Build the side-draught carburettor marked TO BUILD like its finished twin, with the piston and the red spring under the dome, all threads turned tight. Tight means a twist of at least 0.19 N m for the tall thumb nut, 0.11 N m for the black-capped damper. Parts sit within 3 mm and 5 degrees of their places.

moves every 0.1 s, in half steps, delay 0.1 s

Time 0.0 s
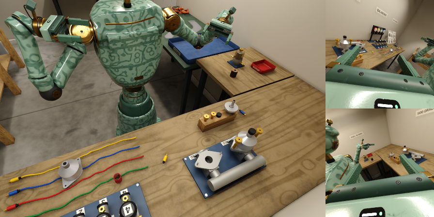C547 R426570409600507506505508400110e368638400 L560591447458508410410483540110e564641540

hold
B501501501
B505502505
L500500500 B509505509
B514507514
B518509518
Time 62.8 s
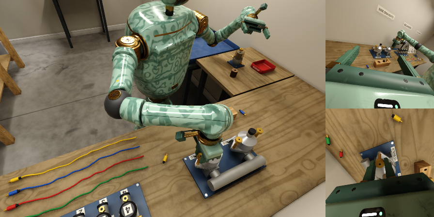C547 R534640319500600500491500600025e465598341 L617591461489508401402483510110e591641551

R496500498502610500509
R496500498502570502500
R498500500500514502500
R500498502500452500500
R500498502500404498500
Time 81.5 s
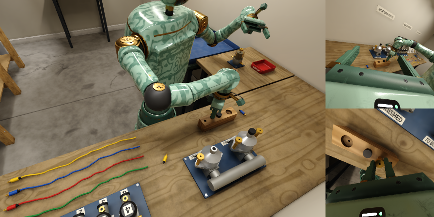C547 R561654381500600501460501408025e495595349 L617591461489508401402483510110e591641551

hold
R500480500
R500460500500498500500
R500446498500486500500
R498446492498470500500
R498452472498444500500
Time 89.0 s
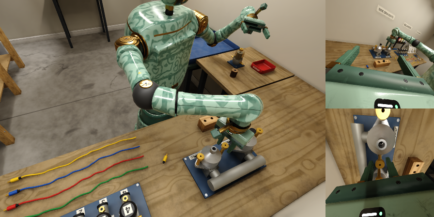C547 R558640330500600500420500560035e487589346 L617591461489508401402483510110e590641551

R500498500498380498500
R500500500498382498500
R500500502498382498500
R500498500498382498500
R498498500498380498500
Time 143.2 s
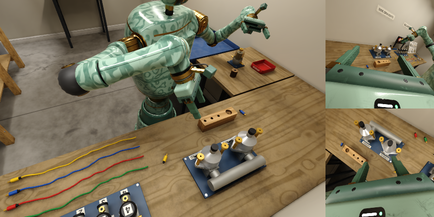C547 R531604344547587484467500405066e436578348 L616591461489508401402483510110e590641551

hold
hold
hold
hold
R498500502
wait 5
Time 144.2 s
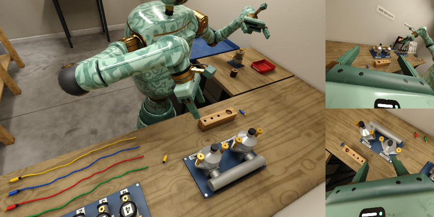C547 R531604344547587484467500405066e435578348 L616591461489508401402483510110e590641551

done
